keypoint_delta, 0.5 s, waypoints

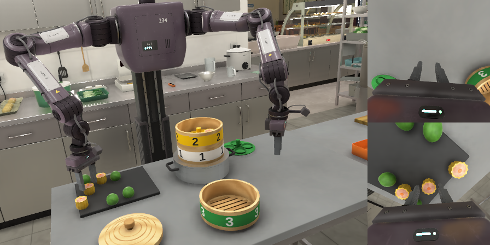R -389 530 949, 0 100 0, -46 0 -89, 48. L 303 479 1002, 0 100 0, -38 0 -92, 33. Base. Camera 584, -3 33 94, 100 8 0

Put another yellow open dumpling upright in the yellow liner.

R501520501500500499500500499 L500500500499500500499500500 B500500500
